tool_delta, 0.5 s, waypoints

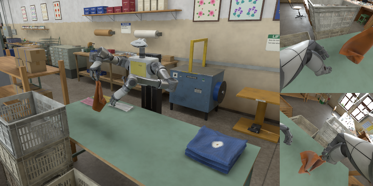R -360 427 1566, 0 100 -1, -54 -1 -84, 0, tips 17 40 135, 25 55 136, 4 52 135, -11 51 131. L -204 581 1457, -27 80 53, 70 -21 68, 36, tips 14 -25 134, 24 -77 135, 7 -77 136, -11 -77 131. Base. Camera 1600, 0 33 94, 100 1 0

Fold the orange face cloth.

R500500500500500500501t504533485i495479490m502490495r500500501 L543449503497534484501t499500500i500500500m500500500r500500500 B500500500
